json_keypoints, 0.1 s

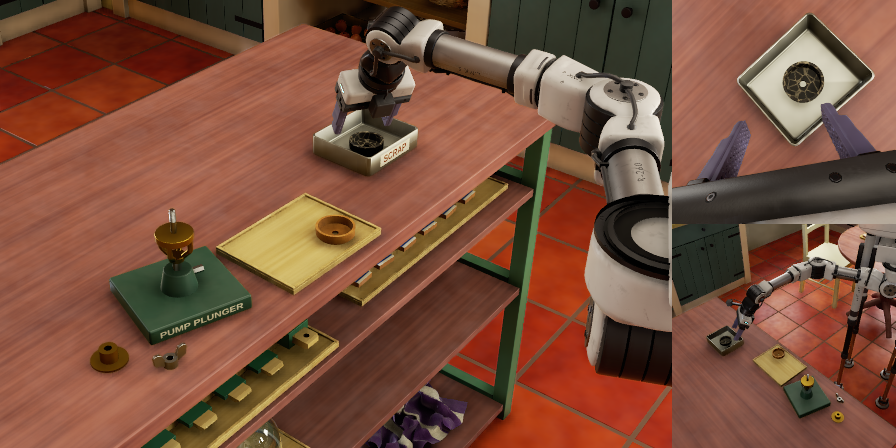R 671 -609 91, 29 -41 -87, -81 -58 0, 76. Camera 337 789 851, 22 -80 -56, -96 -27 1
{"arm": {"points": [636.8, -560.6, 195.3, 710.6, -581.1, 91.2, 632.3, -637.3, 91.3]}}

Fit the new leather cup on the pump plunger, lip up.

{"arm": {"points": [632.5, -506.5, 200.2, 703.8, -519.8, 93.1, 628.4, -580.0, 93.9]}}
